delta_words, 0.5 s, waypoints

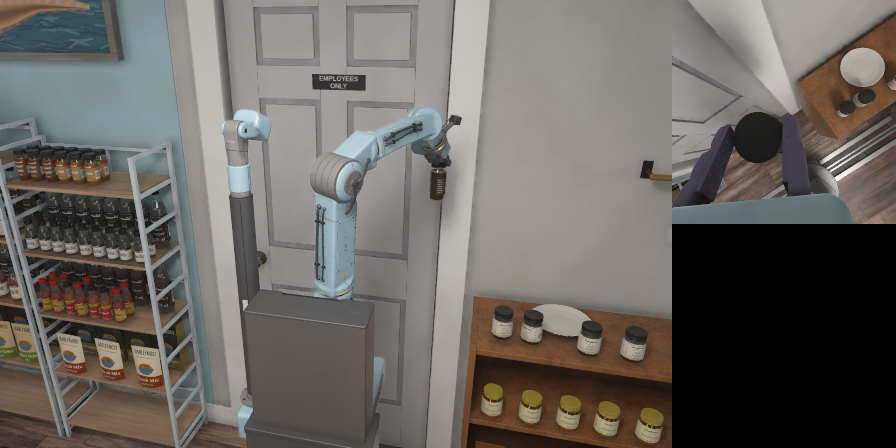R 309 423 1485, 46 69 56, 77 0 -64, 46. Base. Camera 968, -1 38 92, 100 1 0

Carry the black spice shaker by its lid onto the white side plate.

R left 1 up 1 tipaway 0 close 9 B499457500
